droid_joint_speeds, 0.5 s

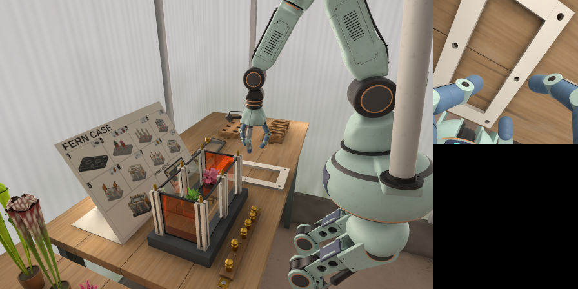R joints -7 12 133 -1 26 98, 323 42 103, 0 1 -100, 0 -100 -1, 56, tips 0 -36 147, 31 18 147, -31 18 147. Torso joints 250. Base. Camera 99 879 504, 37 -83 -42, -92 -40 -2

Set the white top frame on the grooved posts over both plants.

[0.16, 0.25, 0.06, 0.02, -0.30, -0.17, 0.61, 0.000, 0.000, 0.000, 0.000, 0.000, 0.000, 0.000, 0.000, 0.000, 0.000, 0.000, 0.000, 0.000]
